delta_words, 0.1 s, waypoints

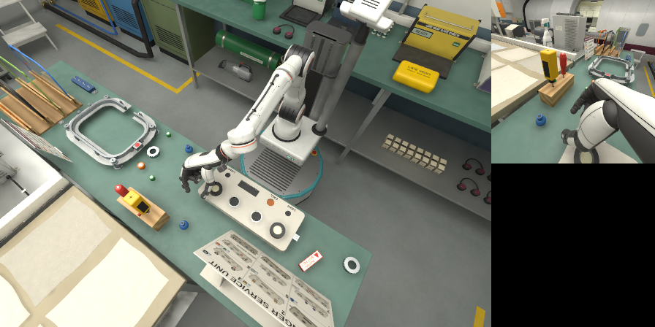R -185 822 346, -19 86 -47, -93 0 36, 26, tips 21 33 177, 21 99 178, 9 61 105, -14 57 94, -31 56 84. Base. Camera 926, 1 87 49, 100 -1 0

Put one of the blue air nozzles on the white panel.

R left 24 down 13 near 37 tipnear 5 cw 2 tipleft 2 close 7t501508499i501492499m500500497r500501497l501500498 B500500500
